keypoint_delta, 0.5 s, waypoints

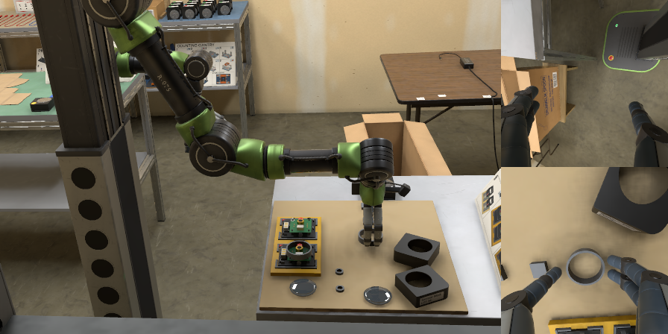R 236 798 1212, 0 100 0, -10 0 -99, 66, tips 0 -42 145, 12 41 147, -12 41 147. L -170 732 1646, 33 94 -4, -94 34 11, 126, tips 0 75 145, 12 -74 147, -12 -74 147. Base. Camera 1762, -3 45 89, 100 6 0

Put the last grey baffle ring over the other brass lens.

R500506500498500473502500527t500509500i500493500m500492500 L500500500498499502499501501 B500500500
